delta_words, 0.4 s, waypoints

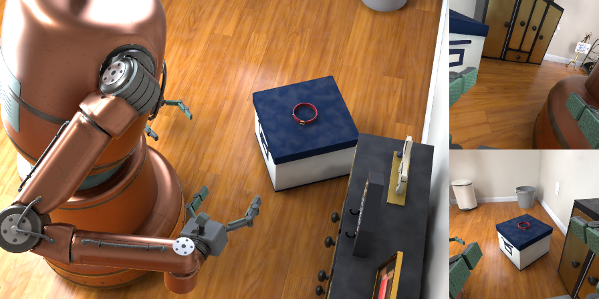R -58 1305 766, 42 21 88, 89 -26 -37, 138. L -274 1672 1257, 63 7 -77, -77 -7 -64, 138. Camera 1877, -5 82 57, 100 6 0

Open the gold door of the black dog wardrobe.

R left 3 down 95 away 4 tipnear 22 ccw 12 tipright 17 L right 0
